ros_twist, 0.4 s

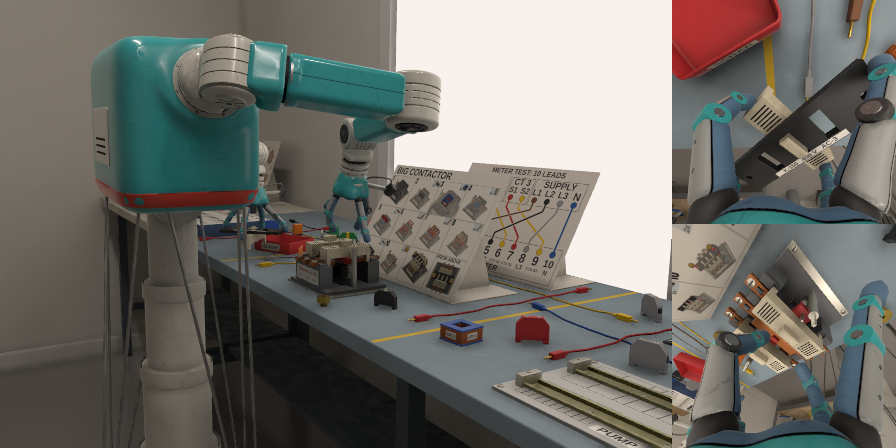R 389 -9 146, -1 25 -97, -100 -5 0, 44, tips 0 -29 123, 92 0 112, 0 28 123, -96 0 109. L 312 394 77, 1 0 -100, 72 -69 1, 126, tips 0 94 109, 47 0 123, 0 -91 112, -74 0 122. Base. Camera -297 -1329 381, 44 88 -15, 89 -45 0

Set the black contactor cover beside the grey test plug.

right_twist: {linear: {x: 0.000, y: -0.001, z: -0.001}, angular: {x: 0.00, y: 0.00, z: 0.00}}
right_gripper: {position: 0.044}
right_thumb: {thumb_x: 0.000, thumb_y: 0.000, thumb_z: 0.000}
right_index: {index_x: 0.000, index_y: 0.000, index_z: 0.000}
right_middle: {middle_x: 0.000, middle_y: 0.000, middle_z: 0.000}
right_ring: {ring_x: 0.000, ring_y: 0.000, ring_z: 0.000}
left_twist: {linear: {x: -0.004, y: 0.023, z: -0.076}, angular: {x: -0.01, y: 0.00, z: 0.04}}
left_gripper: {position: 0.126}
left_thumb: {thumb_x: 0.003, thumb_y: 0.001, thumb_z: 0.000}
left_index: {index_x: 0.000, index_y: 0.000, index_z: 0.002}
left_middle: {middle_x: 0.002, middle_y: -0.003, middle_z: -0.002}
left_ring: {ring_x: 0.000, ring_y: 0.000, ring_z: 0.000}
cmd_vel: {linear: {x: 0.000, y: 0.000}, angular: {z: 0.000}}
